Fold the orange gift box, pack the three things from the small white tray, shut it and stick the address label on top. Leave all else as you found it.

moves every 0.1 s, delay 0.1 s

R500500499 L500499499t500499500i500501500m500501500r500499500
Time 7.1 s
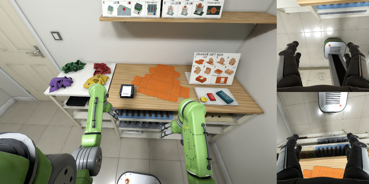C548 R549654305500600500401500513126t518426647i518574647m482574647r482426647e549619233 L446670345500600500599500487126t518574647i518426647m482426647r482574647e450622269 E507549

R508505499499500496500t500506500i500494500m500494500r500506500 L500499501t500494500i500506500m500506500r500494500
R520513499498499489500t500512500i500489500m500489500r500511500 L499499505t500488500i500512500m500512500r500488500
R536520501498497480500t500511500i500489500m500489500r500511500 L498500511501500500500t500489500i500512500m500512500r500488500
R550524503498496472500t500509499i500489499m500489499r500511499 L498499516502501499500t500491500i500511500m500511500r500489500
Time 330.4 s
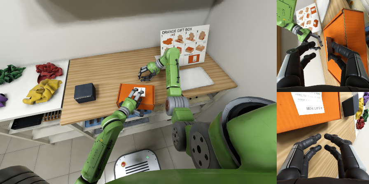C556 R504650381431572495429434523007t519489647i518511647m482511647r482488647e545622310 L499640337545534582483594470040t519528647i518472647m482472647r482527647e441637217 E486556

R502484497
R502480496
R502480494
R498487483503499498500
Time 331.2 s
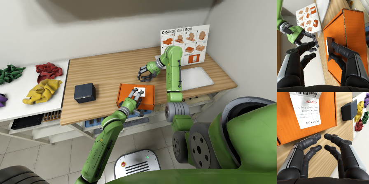C556 R502641368437578501423437514007t519489647i518511647m482511647r482488647e543625297 L499640337545534582483594470040t519528647i518472647m482472647r482529647e441637217 E486556

R490501465507495494500e494514471
R493506475504497496500e496512479 Le500501501
R497512486
R499516492
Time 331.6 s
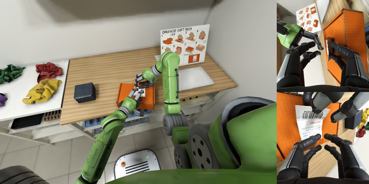C556 R500642358441581505419441506007t519489647i518511647m482511647r482488647e541630288 L499639337545534582483594470040t519528647i518472647m482472647r482528647e441636217 E486556

R499516493500499500500
R500513495
R500509497
R500508498 Lr500499500
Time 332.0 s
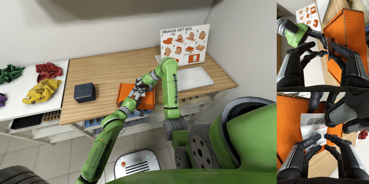C556 R499648356441581505419441506005t519490646i518511647m482511647r482488647e541633284 L499639337545535582483594470040t519528647i518472647m482472647r482529647e441636217 E486556

R499508498
R499508498t500496502 Lr500497499
Rt500494502r500497501 Lr500496499
Rt500493503r500495502 Lr500495499
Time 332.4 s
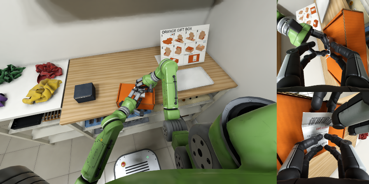C556 R499650356441581505419441505001t518494644i518511647m482511647r482493645e541634284 L499639337545534582483594470040t519528647i518472647m482472647r482531647e440637217 E486556

Rt500491504r500494503 Lr500494499
Rt500490504r500493503 Lr500493498
Rr500492503
Rt500489504r500492503 Lr500493498
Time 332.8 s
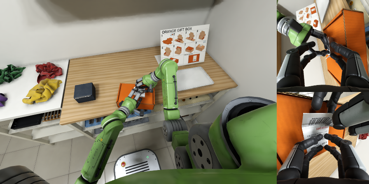C556 R500649356442581505419441505002t518493645i518511647m482511647r482492645e541634284 L499639337545534582483594470040t519528647i518472647m482472647r482530647e441637217 E486556

R499507499t500488505r500491503 Lr500493498
R499510499t500487505r500490503 Lr500493498
R499511499 Lr500492498
Rt500485506r500489504
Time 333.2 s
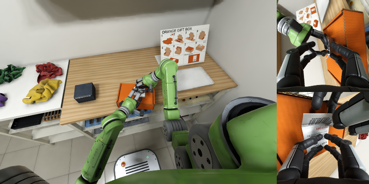C556 R500650356441581505419441505002t519493644i518511647m482511647r482493645e541634285 L499639338545534582483594470040t519528647i518472647m482472647r482530647e441637218 E486556

Rt500484506r500487504
Rt500483506 Lr500491498
Rt499482506r500486505
Rt499481506r500485505 L499499499r500490498
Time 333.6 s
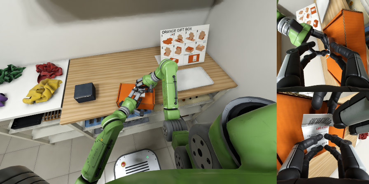C556 R500650356441581505419441505002t519493645i518511647m482511647r482493645e541634285 L499639338545534582483594470040t519528647i518472647m482472647r482530647e441637218 E486556

Rr500484505 L499500497r500490497
Rt499480507r500484505 L498501496
Rt499479507r500483505 L498501495
R499511499 L498502495
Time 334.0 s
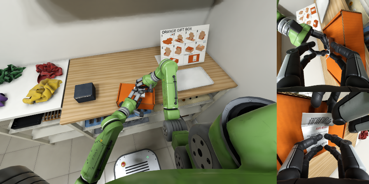C556 R499649356441581505419441505003t519492645i518511647m482511647r482492645e541634285 L499640336545534582483594470040t519528647i518472647m482472647r482529647e440636216 E486556

Rt499478507r500482506 L498501495
Rt499479506 L498500495r500490497
Rr500481506 L498500494
Rt499479506 L498500493
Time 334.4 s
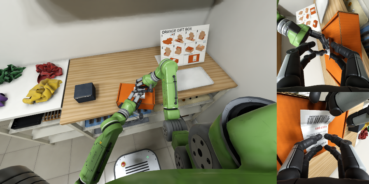C556 R499649356441581505420441505004t519491646i518511647m482511647r482491646e541634285 L499641334545534582483594470040t519528647i518472647m482472647r482529647e439636215 E486556

L497500493r500489496
Rr500480506 L497499493r500489496
L498501494r500503501
Rt499479505r500480505 L499502496r500507503
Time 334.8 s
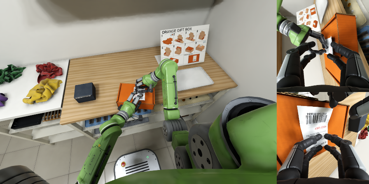C555 R499649357441581506420441505005t518490646i518511647m482511647r482490646e541634285 L498640332545534583483594470040t519528647i518472647m482472647r482519644e438635212 E486556

Rt499480505r500480505 L499502497r500508503
Rr500479505 L499501497
L499501496r500502500
L499501496
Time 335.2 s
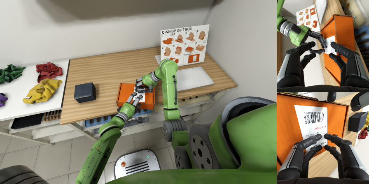C555 R499649357441581506420441505006t518490646i518511647m482511647r482490646e541634285 L497641329545534583483594470040t519528647i518472647m482472647r482527647e436635210 E486556

Rt499481505r500479505 L499501496
L499501497
hold
Rt499482505r500478506
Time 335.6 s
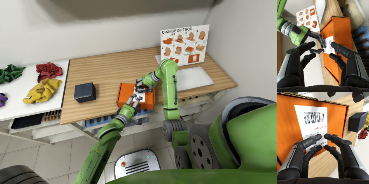C555 R499649357441581506420441505006t518489646i518511647m482511647r482490646e541634285 L497641328545534583483594470040t519528647i518472647m482472647r482527647e435634209 E486556

hold
hold
hold
Rt499483504
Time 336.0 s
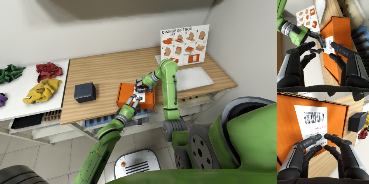C555 R499649357441581506420441505006t518489646i518511647m482511647r482490646e541634285 L497641328545534583483594470040t519528647i518472647m482472647r482527647e435634209 E486556

Rr500477506 L501501503
hold
L501501503
Rt500484505
Rt500485505
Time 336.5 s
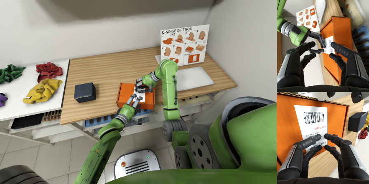C555 R499649357441581506420441505006t518489645i518511647m482511647r482490646e541634285 L497641328545534583483594470040t519528647i518472647m482472647r482527647e436634209 E486556

R501512499r500476506 L500502501t500497500i500503500m500503500r500498500
R501507499 L502509495499500501500t500494500i500505500m500505500r500495500
R501501499 L504517488497500501500i500505500m500505500
R501495499t500487504 L505521483496500501500t500494500i500505500m500505500r500495500
R502491499 L505522483496500502500t500494500i500505500m500505500r500495500
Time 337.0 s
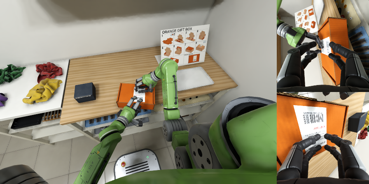C556 R499647356441581505419441505012t518484648i518511647m482511647r482484649e542632285 L498646324545537582483593468030t519523647i518476647m482477647r482523647e433633206 E486556

R502489499t500495502r500485503 L506523487495500503500t500494500i500505500m500505500r500495500
R501487499t500505499r500492501 L506525492494500504500t500494500i500505500m500505500r500495500
R500486499t500511497r500501499 L507526497492500504500t500494500i500505500m500505500r500495500
R500486499t500511497r500516496 L507525501492500504500t500494500i500505500m500505500r500495500
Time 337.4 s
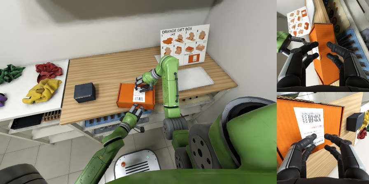C556 R499643355442581505419441506016t518479650i518511647m482511647r482469652e541629286 L500656319542545579478589461017t519515647i518482647m482482647r482518647e430634208 E486556

R500491499r500518495 L505519504494500503500t500494500i500505500m500506500r500495500
Rt500504499r500515496 L502513505t500494500i500505500m500506500r500495500
Rr500508498 L501508506498500501500t500494500i500505500m500506500r500495500
Rr500504499 L500507506t500495500i500506500m500506500r500495500
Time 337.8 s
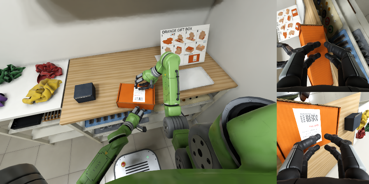C556 R499640355442581504419441506007t518488647i518511647m482511647r482486647e541628286 L502664321541552575475585454004t519508647i518487647m482488647r482512647e433635211 E486556

L501504508i500506500m500506500r500495500
R500499500 L501502510i500506500m500505500r500495500
R499499504 L501499514t500497498i500505498m500504498r500496498
R498500509 L501499517t500493496i500510495m500509496r500491496
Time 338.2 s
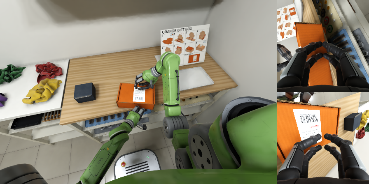C556 R499640356441581504419441506006t518489647i518511647m482511647r482489647e541628287 L502666326540553575475585453000t519505648i518492648m482494647r482508647e436637215 E486556

R498500512 L501500520t500496498i500505497m500504498r500496498
R498500513 L501500521t500496498i500506497m500505498r500495498
R498500512 L501500520
R497499512 L501499519
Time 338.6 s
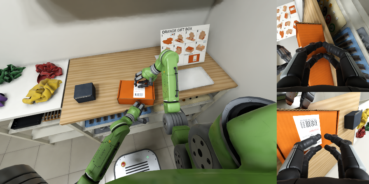C556 R498640361442581504419441506006t518489647i518511647m482511647r482489647e540627292 L503666334541553575475585453000t519504647i518492647m482495646r482508646e441638221 E486556

R497499512 L500499519
R498499512 L501499520t500497498i500505498m500504498
R498499512 L501500520
R498499512 L501500519
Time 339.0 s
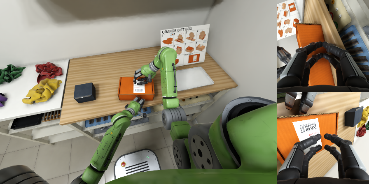C556 R497640367441581504419441506006t518489647i518511647m482511647r482489647e540625297 L503666343541553575475585453000t519505646i518492647m482495646r482507646e445639228 E486556

R499500507 L499499508
L497497496r500496498
L496496488
L497497487m500504498
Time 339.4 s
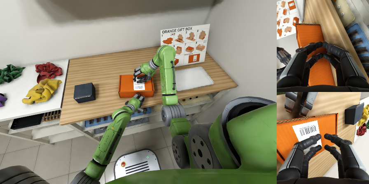C556 R497640369441581504419441506006t518489647i518511647m482511647r482489647e540625298 L503665345541553574475585453000t519505646i518492647m482495646r482507646e445639227 E486556

L498498492
Lt500497499
Li500504498
hold
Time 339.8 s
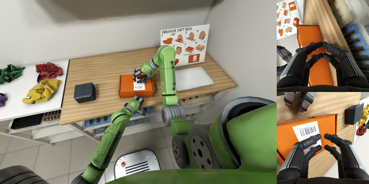C556 R497640370441581504419441506006t518489647i518511647m482511647r482489647e540625299 L502665343540553575475585453000t519505646i518492647m482495646r482507646e445639227 E486556

R500499499
hold
L500498498
L500498496t500498498
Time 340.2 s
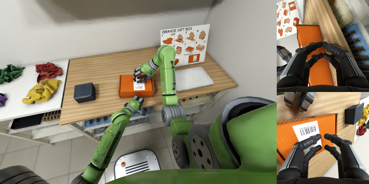C556 R497640369441581504419441506006t518489647i518511647m482511647r482489647e540625299 L502665343540553575475585453000t519505646i518492646m482495646r482507646e445639226 E486556

hold
Lm500503498
R500499498
hold
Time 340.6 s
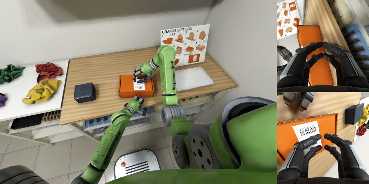C556 R497640369441581504419441506006t518489647i518511647m482511647r482489647e540625298 L502664342540553575475585453000t519506646i518493646m482494646r482507646e445639226 E486556

hold
R500504499500498500500 L496495492501499499500t500501500i500500499m500500499r500500499
R502511499500495500500 L492489483503498498500t500514501i500487501m500487501r500513501
R504515498500494500500 L489485476505497498500t500527501i500475501m500474501r500525501
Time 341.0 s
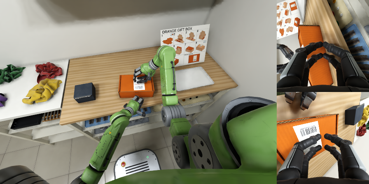C556 R497642369441581502419441503006t518489647i518511647m482511647r482489647e540625298 L500662339540551576477586454002t519509646i518491646m482492646r482509646e443638222 E486556

R504515498500493500500 L488483475506496498500t500528500i500473501m500472501r500527501
R502514498500495500500 L488484475506496497500t500518500r500519500
R501511499 L488484476506496497500r500509500
R501510499 L489484476506497498500t500501500i500497500m500497500
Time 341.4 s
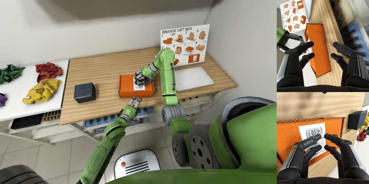C556 R499649369441581498419441497006t518489647i518511647m482511647r482489647e540627299 L494654328537542583483591461055t519536647i518465647m482465647r482535647e436635210 E486556

R500508500 L489484476506497498500
R500507499 L491488481504497498500i500501500
Rt500497501 Lt500499500m500501500r500499500
R499501499t501496501r500495502 L499499499
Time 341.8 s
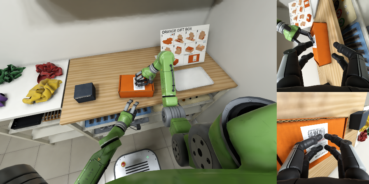C556 R499650370441581499419441497003t518492645i518511647m482511647r482493645e540628299 L491650323535538585486592465055t519535647i518465647m482465647r482535647e430632204 E486556

R499496499t501495502r500494502 L500500501501500500500
R499491499t501495502r500494502
R500487499500499500500r500495502
R501489492t499500500r500499500
